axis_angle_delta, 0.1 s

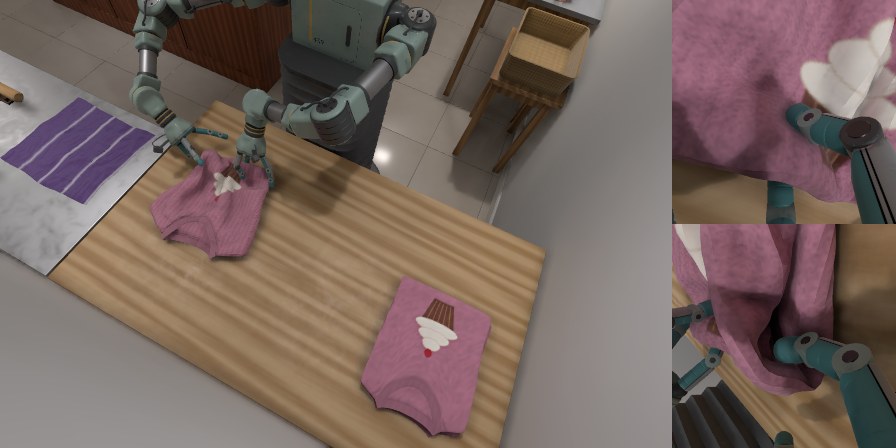R 483 -255 32, 7 76 -64, -56 -50 -66, 123, tips 0 -104 134, 1 0 141, -89 51 136. L 472 -110 31, 47 -5 -88, 82 -35 45, 59, tips 0 10 148, 79 -46 142, -7 -8 147. Base. Camera 963 391 1003, -43 -15 -89, -45 89 7

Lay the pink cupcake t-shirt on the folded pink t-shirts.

right position: 0.0 1.0 -0.1; rotation: -0.90 -0.09 -0.44 2.3; gripper: 12.3; thumb: 0.0 0.0 0.0; index: 0.0 0.0 0.0; middle: 0.0 0.0 0.0
left position: 0.0 0.0 0.0; gripper: 4.4; thumb: 0.0 -0.4 -0.2; index: 0.0 0.0 0.0; middle: 0.2 0.5 -0.2
base: 0.0 0.0 0.0
